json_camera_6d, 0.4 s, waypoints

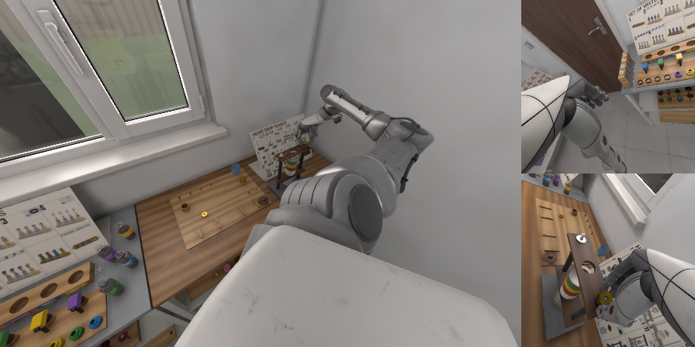R 222 -156 869, 2 72 69, -98 -12 15, 20, tips 15 30 134, 26 66 136, 6 66 136, -11 46 60. L -572 558 1, 0 72 69, 91 28 -29, 104, tips 9 10 133, 25 -112 135, 6 -113 135, -11 -113 131. Base. Head -66 44. Camera 774, 0 -72 -70
{"right": {"position": [0.222, -0.156, 0.869], "rotation": [-0.187, 0.682, -0.708, -0.982, -0.117, 0.146], "gripper": 0.020, "thumb": [0.015, 0.030, 0.134], "index": [0.026, 0.066, 0.136], "middle": [0.006, 0.066, 0.136], "ring": [-0.011, 0.046, 0.060]}, "left": {"position": [-0.572, 0.558, 0.001], "rotation": [0.405, -0.634, 0.659, 0.914, 0.283, -0.290], "gripper": 0.104, "thumb": [0.009, 0.010, 0.133], "index": [0.025, -0.112, 0.135], "middle": [0.006, -0.113, 0.135], "ring": [-0.011, -0.113, 0.131]}, "base": [0.000, 0.000, 0.000], "head": [-1.155, 0.769]}

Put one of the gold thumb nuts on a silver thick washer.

{"right": {"position": [0.224, -0.155, 0.869], "rotation": [-0.862, 0.355, -0.362, -0.508, -0.599, 0.619], "gripper": 0.004, "thumb": [0.013, 0.040, 0.131], "index": [0.025, 0.058, 0.133], "middle": [0.006, 0.063, 0.134], "ring": [-0.011, 0.046, 0.061]}, "left": {"position": [-0.573, 0.558, 0.001], "rotation": [0.405, -0.635, 0.657, 0.914, 0.283, -0.291], "gripper": 0.104, "thumb": [0.009, 0.010, 0.133], "index": [0.025, -0.112, 0.135], "middle": [0.006, -0.113, 0.135], "ring": [-0.011, -0.113, 0.131]}, "base": [0.000, 0.000, 0.000], "head": [-1.154, 0.769]}
